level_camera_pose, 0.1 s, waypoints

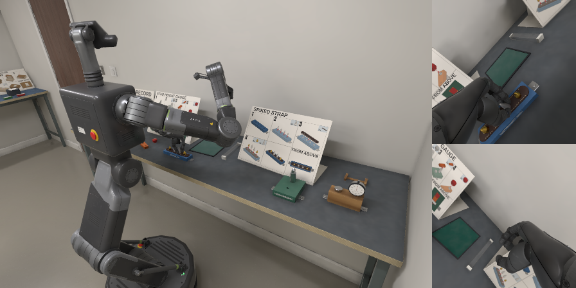R 5 397 1201, -1 100 0, 36 0 93, 24, tips 15 27 124, 24 66 125, 7 66 125, -10 40 66, -21 39 59. L -256 658 1237, -1 100 0, -77 0 -64, 6, tips 15 -35 124, 24 -55 125, 6 -57 125, -10 -40 58, -21 -40 53. Base. Camera 699, -3 45 89, 100 7 0
R501599550499600500536500593024t500500500i500500500m500500500r500500500l500500500 L436665559499600500423500436006t500500500i500500500m500500500r500500500l500500500 B500500500

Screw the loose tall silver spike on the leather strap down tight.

R501599550500600501537499593024 L436665559499600500400499503000t501491497i499506498m500503499r500500499l500499499 B500501500
